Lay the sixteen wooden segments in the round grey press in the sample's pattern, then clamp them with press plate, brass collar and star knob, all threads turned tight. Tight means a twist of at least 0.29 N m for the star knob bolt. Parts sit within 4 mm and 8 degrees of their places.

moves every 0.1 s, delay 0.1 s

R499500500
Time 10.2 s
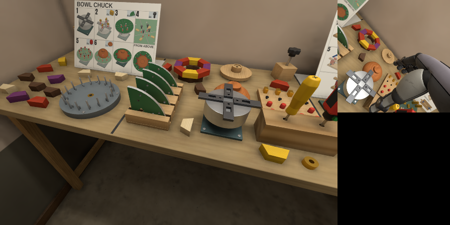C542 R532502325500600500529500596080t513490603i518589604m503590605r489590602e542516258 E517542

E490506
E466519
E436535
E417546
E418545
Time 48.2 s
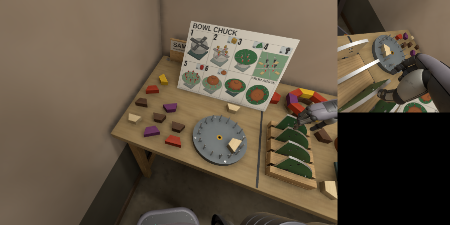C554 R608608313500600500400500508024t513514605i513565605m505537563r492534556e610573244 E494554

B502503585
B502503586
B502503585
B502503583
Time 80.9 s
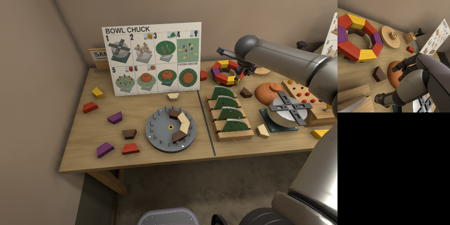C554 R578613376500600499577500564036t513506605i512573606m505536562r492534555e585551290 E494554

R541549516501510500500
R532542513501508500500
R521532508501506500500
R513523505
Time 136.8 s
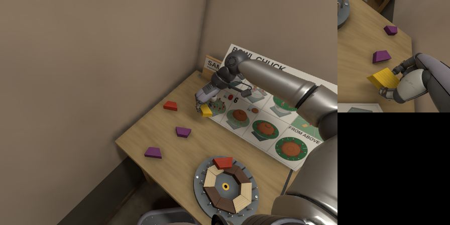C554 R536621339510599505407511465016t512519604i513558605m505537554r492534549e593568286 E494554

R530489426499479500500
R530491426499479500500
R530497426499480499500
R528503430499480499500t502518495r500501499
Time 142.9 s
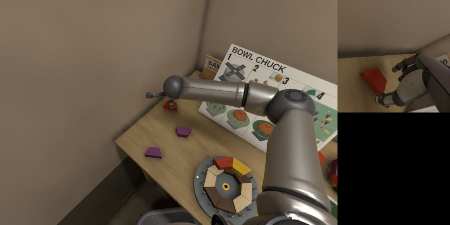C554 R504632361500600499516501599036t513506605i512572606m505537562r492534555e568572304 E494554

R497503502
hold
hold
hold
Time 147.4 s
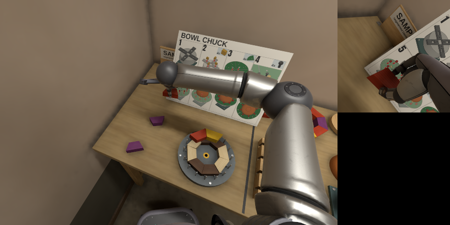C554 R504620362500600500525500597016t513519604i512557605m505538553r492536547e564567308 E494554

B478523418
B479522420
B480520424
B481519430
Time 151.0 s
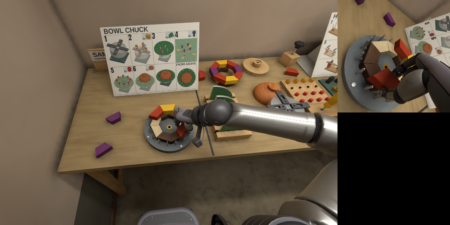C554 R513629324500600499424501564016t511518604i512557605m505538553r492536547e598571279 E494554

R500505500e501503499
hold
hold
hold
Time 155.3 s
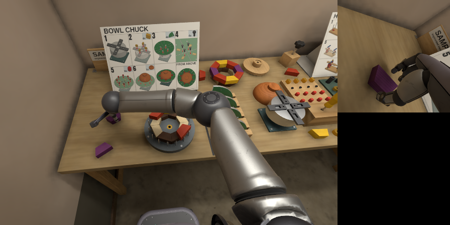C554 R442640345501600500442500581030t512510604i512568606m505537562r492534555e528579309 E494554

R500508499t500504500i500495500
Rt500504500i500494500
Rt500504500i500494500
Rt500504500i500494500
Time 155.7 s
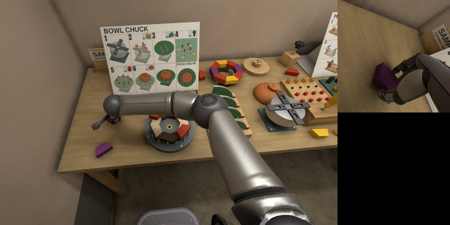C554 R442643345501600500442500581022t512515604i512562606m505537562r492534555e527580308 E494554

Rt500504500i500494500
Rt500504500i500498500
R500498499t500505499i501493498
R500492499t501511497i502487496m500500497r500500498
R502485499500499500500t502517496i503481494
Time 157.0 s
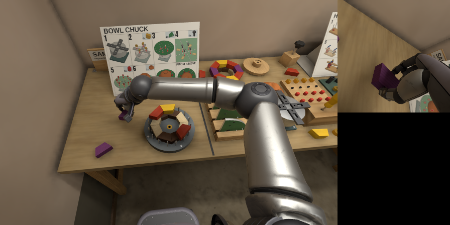C554 R462624339501600501410500545016t512518604i514557605m506537556r492534550e554571309 E494554

R551493482500464500500e544511483
R543502484499470500500m500501499r500501498e531515486
R530508488499478500500
R520509492499485500500
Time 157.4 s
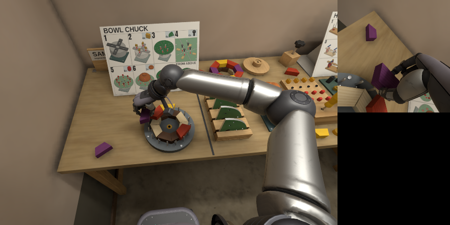C554 R480620333500600501400500503016t513518604i514557605m506537554r492534548e571573303 E494554

R510507496
R504504498r499501500
hold
hold
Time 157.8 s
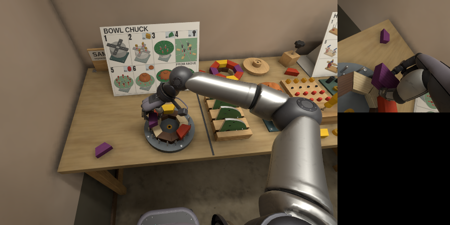C554 R486623331500600501400500490017t513518604i514557605m506538553r492535547e574575301 E494554

hold
R499499499500499500500
hold
R498499499500500499500
R497500500501502498500
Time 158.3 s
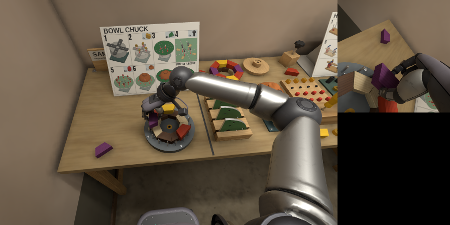C554 R486623331500600500401500490017t513518604i514557605m506538553r491536547e574576301 E494554

R497504500501503498500t503517495
R497510500501502499500
R498515499
R499516499
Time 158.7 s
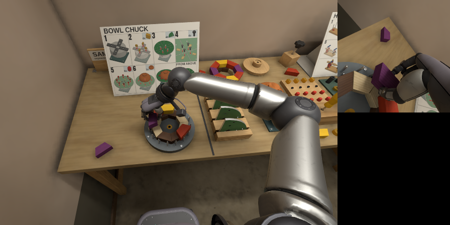C554 R485624332501600501400501492017t514518604i514557605m506538553r491536547e573575302 E494554

R499514499
R499511500
R498508500
R498506501
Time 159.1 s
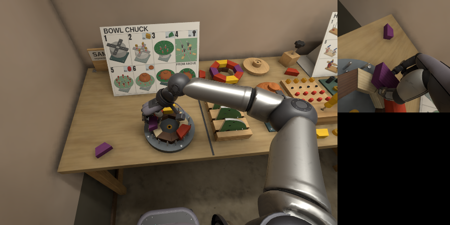C554 R485629332501600501400501492017t514518604i514557605m506538553r491536547e573577302 E494554

hold
hold
hold
hold
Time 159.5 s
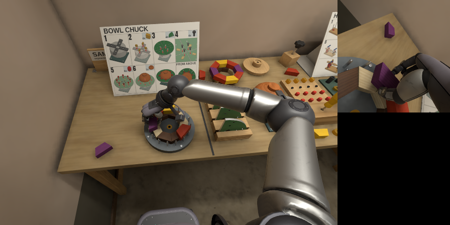C554 R485631332501600501400501492017t514518604i514557605m506538553r491536547e572578302 E494554

hold
R498500499
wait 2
R498499500t500509498i500492498
Rt500501500i500501500
R498498500t500499500i500502500
R499495499t501498500i501503500
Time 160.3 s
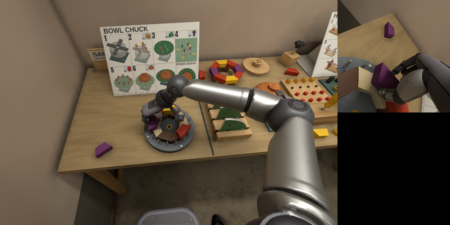C554 R485631332501600501400501492019t514516604i513558605m506538553r491536547e572578302 E494554

R499489499t500497500i500504500
R497482498500501500500t500493500i500509500m500499502r500499502e501494500
R486477493500508500500t499490500i499512500m500500505r500499504e497491502
R472476486500516500500t499493500m500500505r501498505
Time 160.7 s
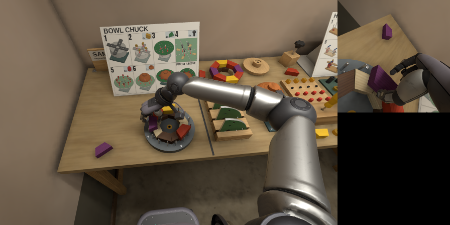C554 R484627332501600501400501493027t514511604i513565605m506537554r491535548e572576302 E494554

R454481478500526500500m500500505r501499505
R442489473500532500500m500499504r500499504e465478515
R436501470500536501500i500501500m500499504r500500503e452485517
R434511469500537501500e440499517
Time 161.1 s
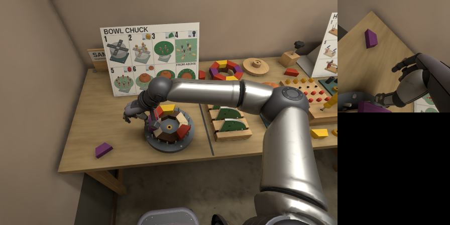C554 R470622325502600501403502522036t513506604i513572605m506537561r492533554e566570305 E494554

R435519469500537502500
R436522469500536502500
R445524473501532502500
R455521478501527501500
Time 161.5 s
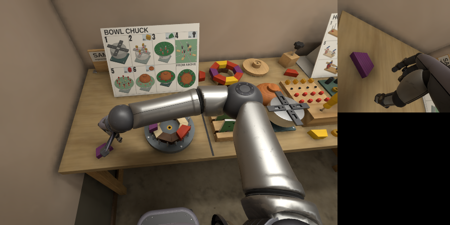C554 R448629315502600500420501560036t513506604i513572605m506536562r492534555e544572310 E494554

R469518485501519501500
R481514490500513501500
R491509495
hold
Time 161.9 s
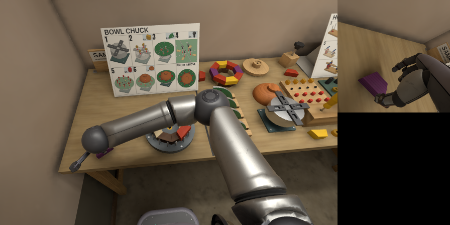C554 R438635310501600500436500576036t513506604i513572605m506536562r492534555e527577309 E494554

R499501499
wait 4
R501500500
hold
hold
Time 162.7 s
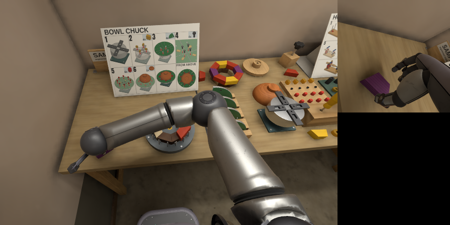C554 R437636310500600500436500577036t513506604i513572605m506536562r492534555e525578308 E494554

hold
R500508499t500505500i500496500
R501515499500501500500t500506500i500495500
R501521499i500495500
R501520500t500505500i500495500
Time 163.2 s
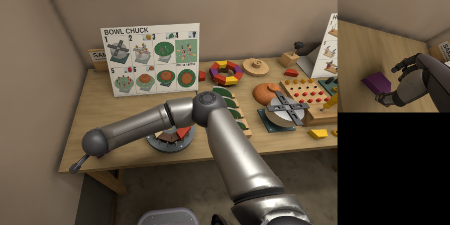C554 R438638310500600500437500577031t513509604i513569605m506536562r492534555e525579308 E494554

R500515500i500495500
R500508500t500504500i500495500
R500503499t500504500i500495500
R500501499t500504500i500495500
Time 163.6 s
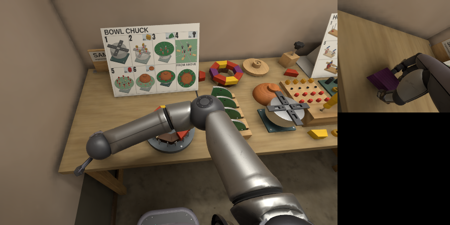C554 R438644310500600500437500578023t513514604i513563605m506536562r492534555e525581308 E494554

Ri500495500
Rt500504500i500495500
Rt499500500i500499500
R500498499t500506499i501493498m500500499r500500499
R500492499t501513497i502487496m500500497r500500498
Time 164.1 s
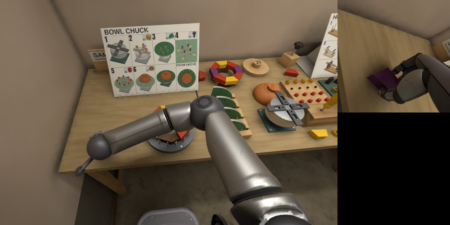C554 R438644310500600500437500578018t513517604i513559606m506536562r492534555e525581308 E494554

R502484500500499500500t501517496i502483495r500500497
R511476503500495500500i502485496m500500497e518487505
R523470507500491500500t501517496i502484495m500500497r500500498e534483507
R538465512500486500500r500500498e551477507
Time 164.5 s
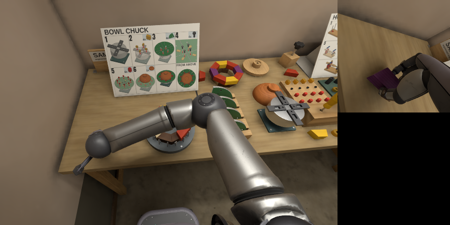C554 R439640310500600500436500577016t513518604i513557605m506536559r492534553e527579308 E494554

R549463516500482500500m500500497r500500498e564474504
R556463518500480500500
R559464518500479500500t502517496m500500497r500500498
R560466518500478500500e570479484
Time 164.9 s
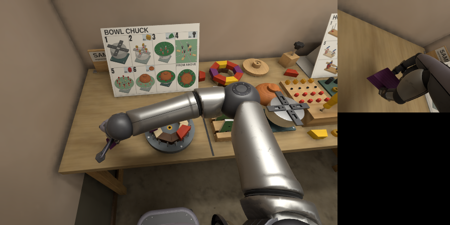C554 R453629315500600500423500563016t513518604i513557605m506536556r492534550e546571310 E494554

R561470519500477500500e567486478
R563480520500477500500m500501499r500501498e565494473
R565490521500477500500e557501471
R566497522499477500500e551509470
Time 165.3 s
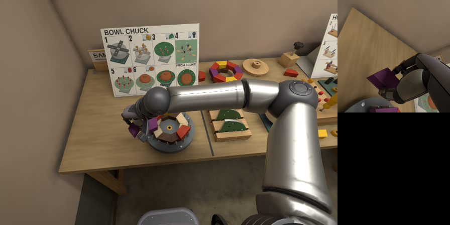C554 R474618322500600501409500541016t513518604i513557605m506537554r492534549e569565304 E494554

R567501522499476500500e543513471
R567505521499476499500m500501499r500501499e536517473
R565508521500476499500
R557511518500479499500
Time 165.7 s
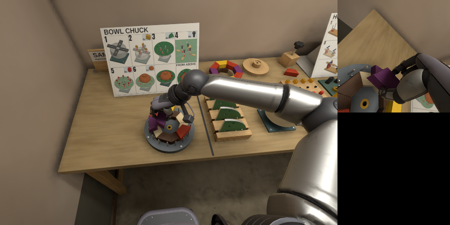C554 R497618329500600500401500515017t513518604i513557605m506538553r492535547e585569294 E494554

R546513515500483500500
R531512510500488500500
R520512506500492500500
hold
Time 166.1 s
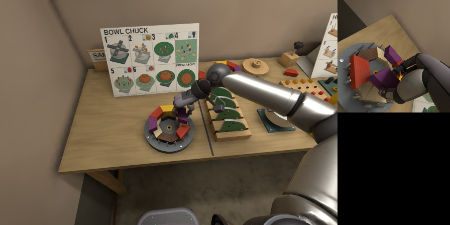C554 R514622335500600500400500494017t513518604i513557605m506538552r492536546e590573289 E494554

R504504501500498499500
hold
hold
hold
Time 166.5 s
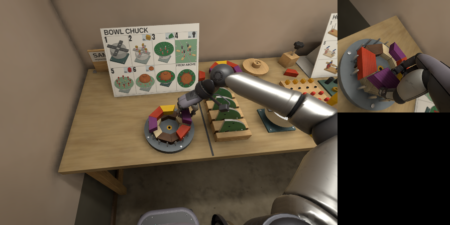C554 R517624336500600499401500490017t513518604i513557605m506538552r492536546e591573289 E494554

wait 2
R498499499
hold
R498499498
hold
R499499499
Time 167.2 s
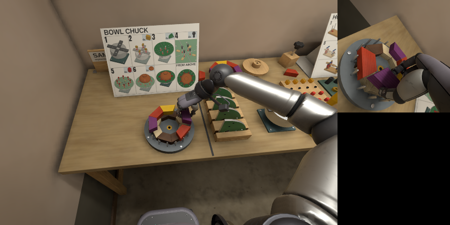C554 R517624336500600500401500490017t513518604i513557605m506538552r492536546e591573289 E494554

hold
hold
R498506499501500500500
R498513499502501499500
R498517499
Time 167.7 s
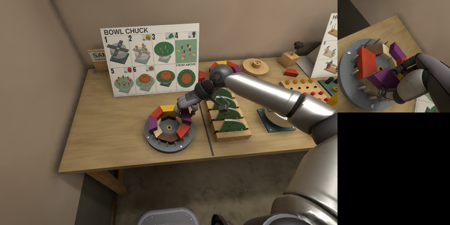C554 R517625336500600500401500490017t513518604i513557605m506538552r492536546e591573289 E494554

R499515500
R500512499
R500510498
R500507498
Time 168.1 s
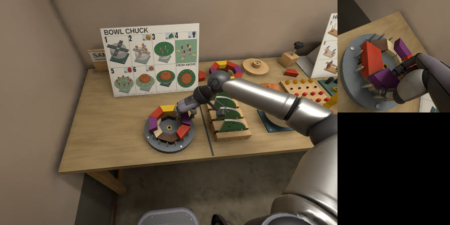C554 R517631336501600501400501491017t513518604i513557605m506538552r492536546e590575289 E494554

R500505498
hold
hold
hold
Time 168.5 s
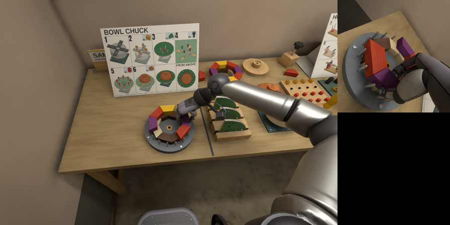C554 R517633335501600501400501491017t513518604i513557605m506538552r492536546e591575289 E494554

R499499499t502513497i501489497
R499498499t500504499i500496499
R499497499t500499500i500501500
R499495499t500498500i501502500
R499489499t500497500i501503500
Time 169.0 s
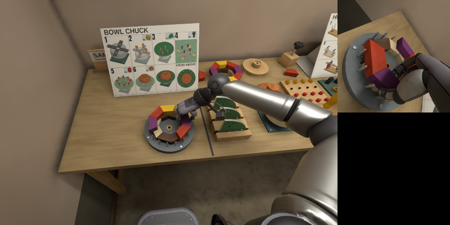C554 R517632335501600501400501491019t513517604i513559605m506538552r492536546e591575289 E494554

R501481499500501500500t500496500i500504500
R511471499500505501500t500494500i500507500m500499504r500499504e510494489
R524463498500509501500t499496500i499506500m500499505r500498506
R539455497500514501500m500500505r500499507
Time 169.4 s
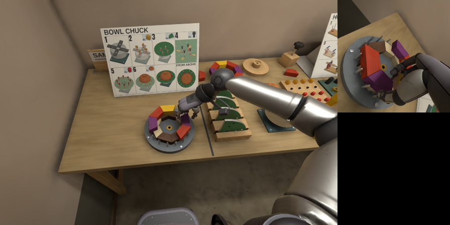C554 R519625335501600501400501494027t513512604i513565605m506538554r492535549e592573287 E494554

R551451496500518501500i500502500m500500505
R561457495499521501500m500500504r500500503
R568469494499524501500m500499504
R573482494499525500500
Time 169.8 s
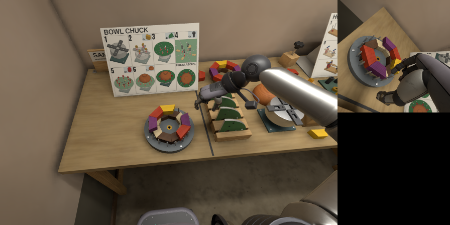C554 R536610334499600501401499515029t512510604i513567605m506537560r492534555e601569275 E494554

R576491494500526500500
R578497494500526500500
R578502494500526500500
R578505494500526500500
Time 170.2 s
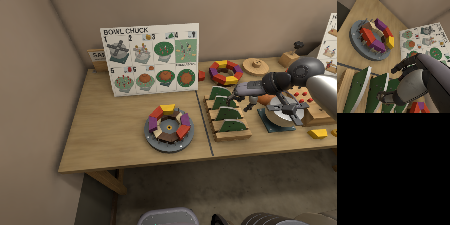C554 R562607333499600501410498544029t512510604i513568605m506537562r492534555e608570257 E494554

R578506494500526500500e505504463
R579507495500526500500e503502469
R578508495501526500500e502500475
R578509494501526500500
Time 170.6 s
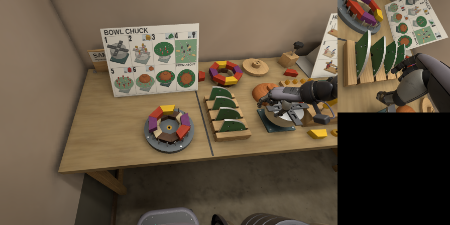C554 R590610331498600502428498569029t512510604i513568605m506537562r492534555e610573244 E494554

R578509494501526500500
R578509494501526500500
R578511494500526500500
R577515495500525500500
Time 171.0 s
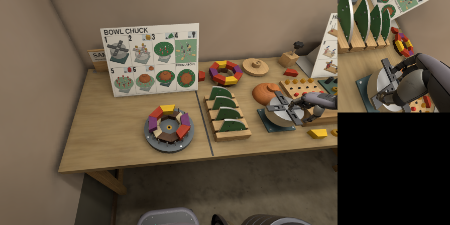C554 R617613329498600503452496588029t512510604i513568605m506537562r492534555e610573238 E494554

R576519495500525500500
R574524495501525499500
R570527496501524499500
R554531497501519499500
